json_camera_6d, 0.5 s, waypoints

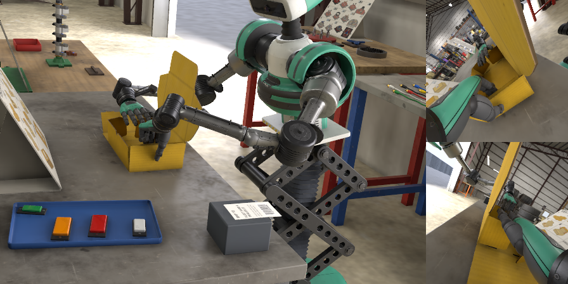R -224 -21 1986, 27 95 -15, 23 -21 -95, 29, tips 55 104 74, 27 143 97, 4 153 102, -17 145 97, -40 122 85. L -163 35 1754, -18 88 45, 35 48 -80, 5, tips 16 -35 124, 23 -56 125, 6 -55 125, -11 -44 55, -22 -42 51. Base. Camera 688, 9 -94 -34
{"right": {"position": [-0.224, -0.021, 1.986], "rotation": [0.937, -0.220, 0.273, 0.228, -0.209, -0.951], "gripper": 0.029, "thumb": [0.055, 0.104, 0.074], "index": [0.027, 0.143, 0.097], "middle": [0.004, 0.153, 0.102], "ring": [-0.017, 0.145, 0.097], "little": [-0.040, 0.122, 0.085]}, "left": {"position": [-0.163, 0.035, 1.754], "rotation": [0.919, -0.014, 0.395, 0.352, 0.481, -0.803], "gripper": 0.005, "thumb": [0.016, -0.035, 0.124], "index": [0.023, -0.056, 0.125], "middle": [0.006, -0.055, 0.125], "ring": [-0.011, -0.044, 0.055], "little": [-0.022, -0.042, 0.051]}, "base": [0.000, 0.000, 0.000]}

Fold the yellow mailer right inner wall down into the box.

{"right": {"position": [-0.226, -0.019, 1.985], "rotation": [0.936, -0.224, 0.271, 0.226, -0.208, -0.952], "gripper": 0.029, "thumb": [0.055, 0.104, 0.074], "index": [0.027, 0.142, 0.098], "middle": [0.004, 0.153, 0.102], "ring": [-0.017, 0.144, 0.098], "little": [-0.041, 0.123, 0.085]}, "left": {"position": [-0.164, 0.058, 1.762], "rotation": [0.922, -0.043, 0.385, 0.358, 0.473, -0.805], "gripper": 0.000, "thumb": [0.016, -0.046, 0.121], "index": [0.023, -0.054, 0.124], "middle": [0.006, -0.051, 0.123], "ring": [-0.011, -0.043, 0.056], "little": [-0.022, -0.042, 0.051]}, "base": [0.000, 0.000, 0.000]}
